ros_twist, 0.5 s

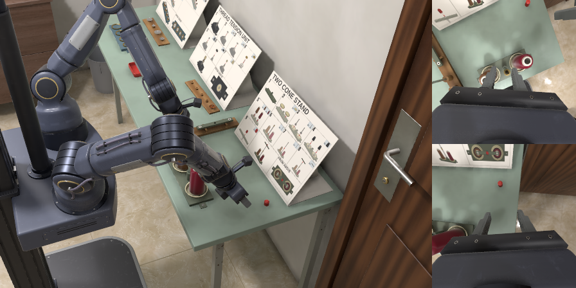R 534 -259 123, 49 9 -87, 18 -98 -1, 59. L 450 -19 182, 34 -19 -92, -49 -87 0, 34. Base. Camera 15 -1174 1302, 31 67 -67, 92 -39 4

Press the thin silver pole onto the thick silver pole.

right_twist: {linear: {x: 0.000, y: 0.000, z: 0.000}, angular: {x: 0.00, y: 0.00, z: 0.00}}
right_gripper: {position: 0.059}
left_twist: {linear: {x: 0.045, y: 0.184, z: 0.073}, angular: {x: 0.01, y: 0.03, z: 0.20}}
left_gripper: {position: 0.034}
cmd_vel: {linear: {x: 0.000, y: 0.000}, angular: {z: 0.000}}
